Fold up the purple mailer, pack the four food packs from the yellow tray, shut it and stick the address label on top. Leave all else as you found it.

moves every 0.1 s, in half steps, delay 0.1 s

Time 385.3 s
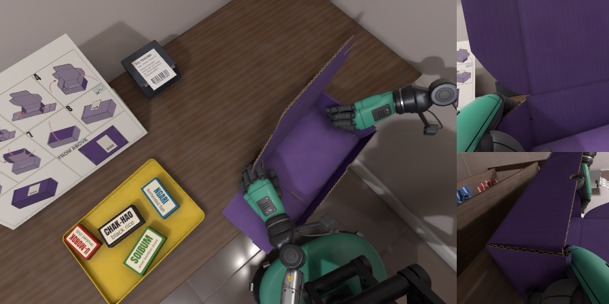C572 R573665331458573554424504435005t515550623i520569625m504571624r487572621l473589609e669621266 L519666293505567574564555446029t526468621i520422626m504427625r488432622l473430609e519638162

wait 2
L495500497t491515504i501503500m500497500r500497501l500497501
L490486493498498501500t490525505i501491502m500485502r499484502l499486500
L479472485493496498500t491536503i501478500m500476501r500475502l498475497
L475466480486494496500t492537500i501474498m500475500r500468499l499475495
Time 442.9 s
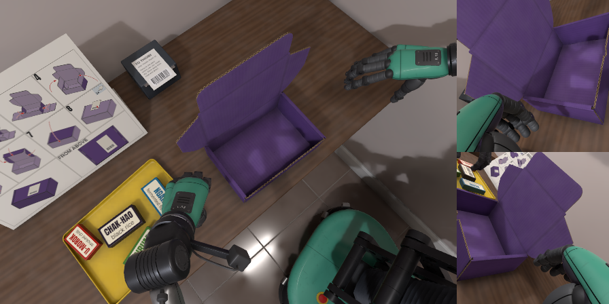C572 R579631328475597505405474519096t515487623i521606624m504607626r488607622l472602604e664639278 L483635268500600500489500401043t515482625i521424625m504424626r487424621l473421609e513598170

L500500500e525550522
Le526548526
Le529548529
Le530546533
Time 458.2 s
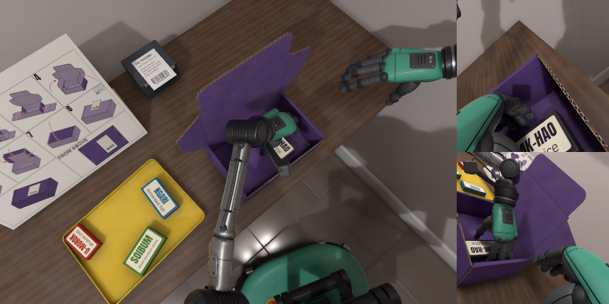C572 R575631327475597504405474518096t515487623i521606624m504607626r488607622l472602604e637626253 L529665313500600500420500440087t515504624i521403625m504403625r488403622l472402606e493619219

hold
L502498499
L500472500
L500430500
L496398499500498500500
L492388494500496500500
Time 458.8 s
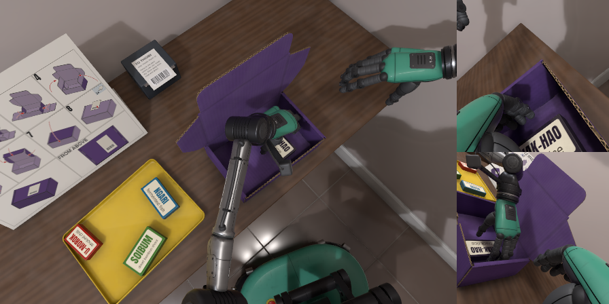C572 R575631327475597504405474518096t515487623i521606624m504607626r488607622l472602604e637626253 L529656313500600501420500440087t515504624i521403626m504403625r488403622l472402606e491616220

L478410481500486500500
L456446465499474498500
L442482450498464499500
L434496446498462499500
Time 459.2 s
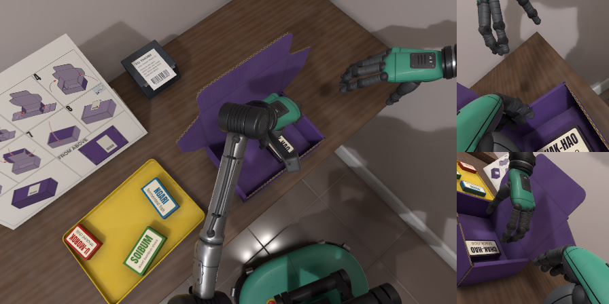C572 R575631327474597504405474518096t515487623i521606624m504607626r488607622l472602604e637626253 L523641308500600501428501430087t515504624i521403626m504402625r488403622l472402606e483617214

L436500446498462501500
L437500448498460501500
L437500448498460501500
L435500448500462500500
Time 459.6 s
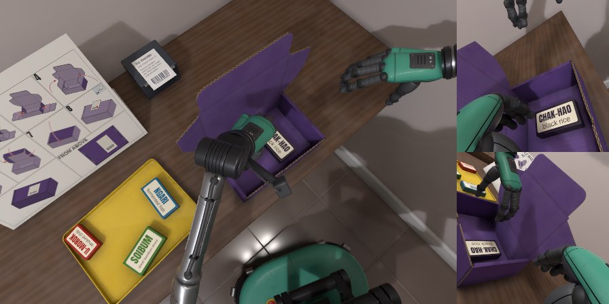C572 R575631327474597504405474518096t515487623i521606624m504607626r488607622l472602604e637626253 L510641297500600501450501413087t515504624i521403626m504402625r488403622l472402606e475621199

L434500446500462500500
L437500448498460501500
L437500448498460501500
L437500448498462501500
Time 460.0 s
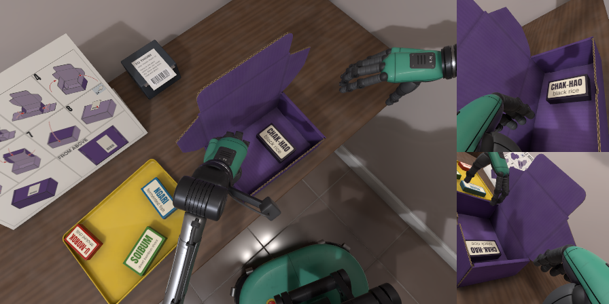C572 R575631327474597504405474518096t515487623i521606624m504607626r488607622l472602604e637626253 L497641287500600501476501403087t515504624i521403626m504402625r488403622l472402606e469622185

L436502446498462501500
L436502446498460501500
L434502446498460501500
L437502448498462501500
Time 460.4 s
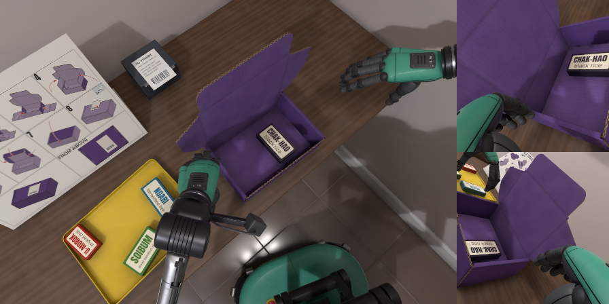C572 R575631327474597504405474518096t515487623i521606624m504607626r488607622l472602604e637626253 L485641276500600501503501400087t515504624i521403626m504402625r488403622l472402606e466620172

L437504448498462501500
L436506446498460501500
L436506446498460501500
L436504446498460501500
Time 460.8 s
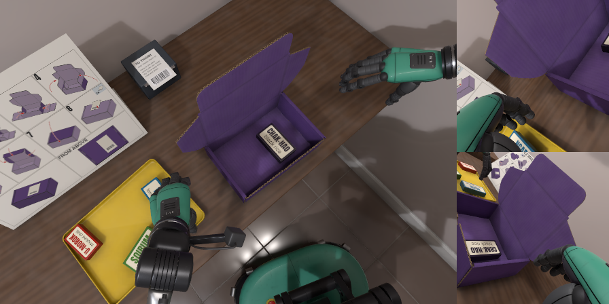C572 R575631327474597504405474518096t515487623i521606624m504607626r488607622l472602604e637626253 L472642265500600501530501405087t515504624i521403626m504402625r488403622l472402606e464618160

L436504446498460501500e511498451
L436506446498462501500
L438506445498462501500
L439506447498460501500
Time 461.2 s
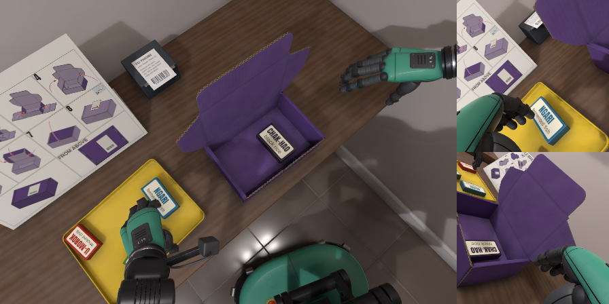C572 R575631327474597504405474518096t515487623i521606624m504607626r488607622l472602604e637626253 L459643254500600501555500416087t515504624i521403626m504402625r488403622l472402606e467617150

L441510449498460501500
L445516454498460501500
L455528461498460501500
L467544472500460500500
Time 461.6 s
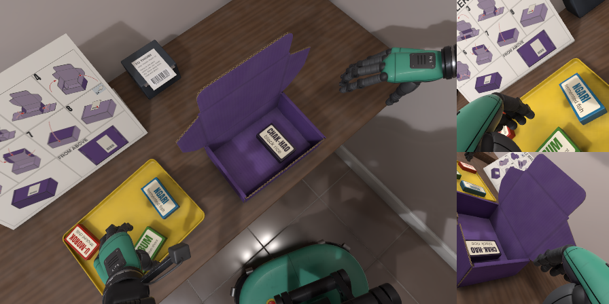C572 R575631327475597504405474518096t515487623i521606624m504607626r488607622l472602604e637626253 L448645244500600500576500435087t515504624i521403626m504402625r488403622l472402606e471619145

L482542482498470501500
L492524494498484501500
hold
hold
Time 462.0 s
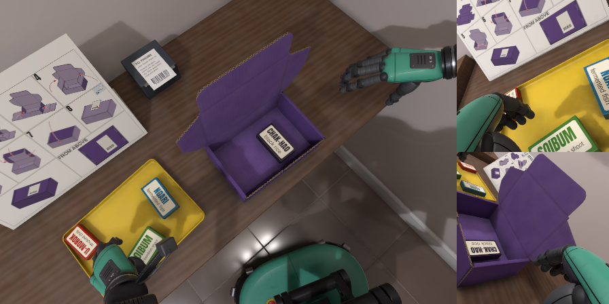C572 R575631327475597504405474518096t515487623i521606624m504607626r488607622l472602604e637626253 L444651242500600500586500449087t515504624i521403626m504402625r488403622l472402606e474621145

hold
L507526508t500497500i500502500m500503500r500501500l500502501
L511550517t500492500i500508500m500508500r500507500l500504502
L509556516t500498500i500501500m500501500r500505500l500504502
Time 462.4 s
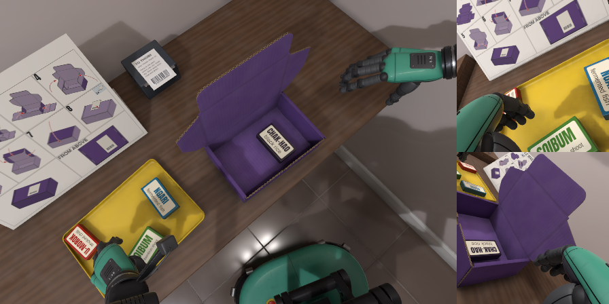C572 R575631327475597505405474518096t515487623i521606624m504607626r488607622l472602604e637626253 L445654243500600500586500449083t516502625i521404626m504404625r488403622l472403606e475623146

L501538510t500490501i500505501m500502500r500506500l500505502
L490520507t499497500i500503500m500504500r500502500
L481508512i500503500m500505500r500503500l500503501
L484508509t500500499i500501499m500504500
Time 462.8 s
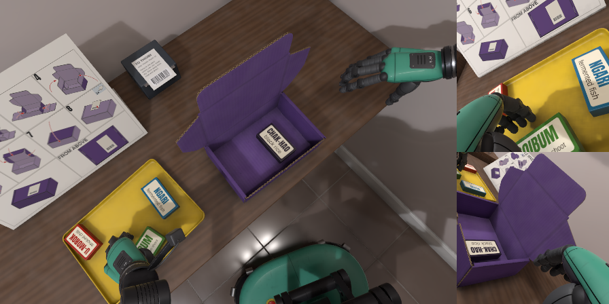C572 R575631327475597504405474518096t515487623i521606624m504607626r488607622l472602604e637626253 L444661245500600500586500449070t515495625i521410626m504410625r488410622l472409609e475624148

L491514505t500499500m500501500
L498518501t500489500i500505500m500503500
L500516500t501479499i500511500m500507499
L500510500t501480498i500511500e497498497
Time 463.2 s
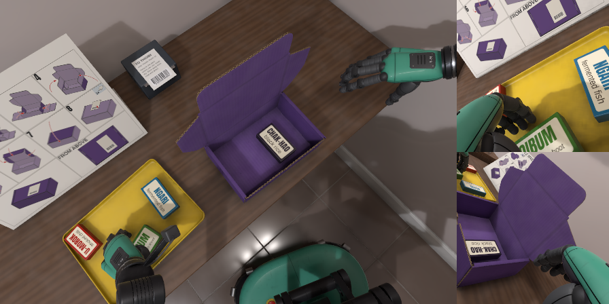C572 R575631327475597504405474518096t515487623i521606624m504607626r488607622l472602604e637626253 L442664246500600500586500449061t515489625i521414625m504413625r488411622l472410609e475625148

Lt500509500i500497500m500498500
Lt500513500i500495500
Lt500514500m500496501
Lt500505500i500498500m500499500
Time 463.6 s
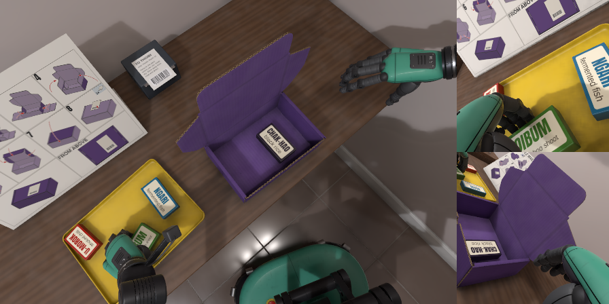C572 R575631327475597504405474518096t515487623i521606624m504607626r488607622l472602604e637626253 L442665246500600500586500449065t515493625i521413626m504413625r488411622l472410609e475624148

L502498499t500496500i500504500m500505500r500504500l500506500
Lt500496500m500505500
L502500499t500496500i500504500m500505500r500504500l500505500
L502500499t500496500i500505500m500505500r500505500l500505500
